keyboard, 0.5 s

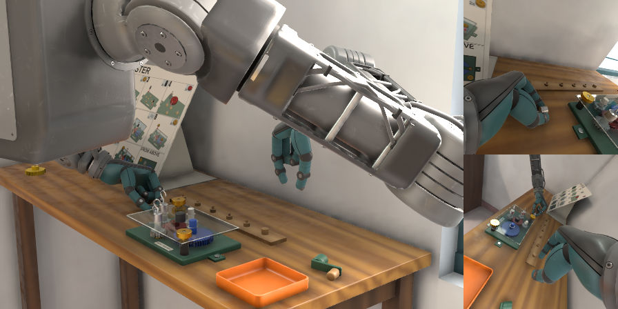R 102 335 1155, 0 100 -1, -58 0 81, 16, tips 15 25 125, 15 69 126, 6 43 74, -10 40 66. L -168 465 1399, 47 65 -60, -78 0 -62, 5, tips 15 -31 124, 16 -58 126, 6 -44 66, -10 -41 58. Base. Camera 1278, 0 24 97, 100 1 0

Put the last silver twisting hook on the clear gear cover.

R> x1 L> d15 r39 s22 i15 e3 j7 x5 thumb 0 -5 -1 index 1 3 -2 middle 0 -1 -3 ring 0 -2 -2
